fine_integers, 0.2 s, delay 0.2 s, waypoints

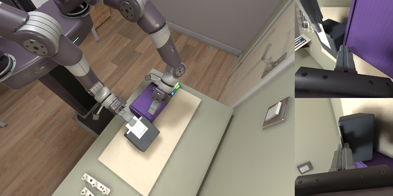R 500 -44 135, 89 -9 -45, -45 3 -89, 3. L 542 53 125, -6 -70 -71, 6 71 -71, 0. Base. Camera 681 -163 777, -27 36 -89, 83 55 -3
50002,-4363,13488,-14947,16279,-10122,302,54157,5340,12544,-1183,-28706,11851,0,0,0,0

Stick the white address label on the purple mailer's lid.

48371,-376,11324,-15724,16793,-9267,0,54125,5269,12551,-1338,-28715,11906,0,9,-1,2
